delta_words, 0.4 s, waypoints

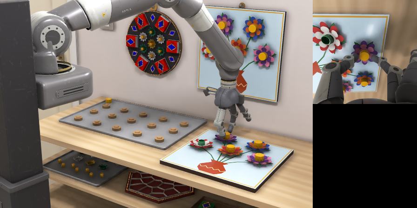R 275 665 1650, 2 100 3, 61 -3 79, 36, tips 0 -31 176, 30 124 157, 0 28 178, -30 125 157. Base. Camera 1527, 0 32 95, 100 -1 0

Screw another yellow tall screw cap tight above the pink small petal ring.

R left 1 down 3 ccw 44 open 1t500500500i500500500m500500500r500500500 B500500500
